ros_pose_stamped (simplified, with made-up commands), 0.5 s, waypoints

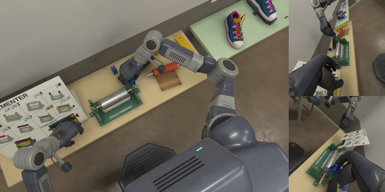R 479 -103 1025, -1 1 -100, -8 100 1, 17, tips 15 31 124, 21 63 125, 4 62 125, -13 58 122, -27 58 109. L 362 221 1040, 0 0 -100, -51 86 0, 34, tips 15 -22 125, 21 -71 126, 4 -71 126, -12 -72 122, -27 -74 109. Base. Camera 140 46 1908, 26 -18 -95, -49 -87 2
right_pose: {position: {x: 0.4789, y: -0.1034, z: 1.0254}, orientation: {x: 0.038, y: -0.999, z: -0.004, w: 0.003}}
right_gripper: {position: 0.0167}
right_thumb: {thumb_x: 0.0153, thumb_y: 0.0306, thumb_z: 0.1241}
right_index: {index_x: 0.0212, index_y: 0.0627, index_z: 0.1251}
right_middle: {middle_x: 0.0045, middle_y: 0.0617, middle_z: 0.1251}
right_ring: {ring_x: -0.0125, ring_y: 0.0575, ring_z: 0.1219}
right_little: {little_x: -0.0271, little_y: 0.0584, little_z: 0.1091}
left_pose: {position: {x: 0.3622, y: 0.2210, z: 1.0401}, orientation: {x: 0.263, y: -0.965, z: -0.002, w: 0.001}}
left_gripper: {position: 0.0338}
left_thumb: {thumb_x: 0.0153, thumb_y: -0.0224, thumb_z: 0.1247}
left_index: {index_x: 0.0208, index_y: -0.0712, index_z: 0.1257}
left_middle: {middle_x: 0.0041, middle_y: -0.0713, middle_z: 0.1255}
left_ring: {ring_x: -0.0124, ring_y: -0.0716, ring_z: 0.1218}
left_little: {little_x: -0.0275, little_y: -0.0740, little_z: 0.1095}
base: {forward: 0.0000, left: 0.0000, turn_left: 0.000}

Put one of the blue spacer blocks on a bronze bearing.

right_pose: {position: {x: 0.4787, y: -0.1039, z: 1.0137}, orientation: {x: 0.038, y: -0.999, z: -0.004, w: 0.003}}
right_gripper: {position: 0.0019}
right_thumb: {thumb_x: 0.0147, thumb_y: 0.0466, thumb_z: 0.1190}
right_index: {index_x: 0.0207, index_y: 0.0533, index_z: 0.1222}
right_middle: {middle_x: 0.0047, middle_y: 0.0546, middle_z: 0.1220}
right_ring: {ring_x: -0.0124, ring_y: 0.0562, ring_z: 0.1214}
left_pose: {position: {x: 0.3621, y: 0.2212, z: 1.0401}, orientation: {x: 0.263, y: -0.965, z: -0.001, w: 0.001}}
left_thumb: {thumb_x: 0.0153, thumb_y: -0.0225, thumb_z: 0.1247}
left_middle: {middle_x: 0.0042, middle_y: -0.0708, middle_z: 0.1257}
left_ring: {ring_x: -0.0124, ring_y: -0.0718, ring_z: 0.1220}
left_little: {little_x: -0.0274, little_y: -0.0741, little_z: 0.1095}
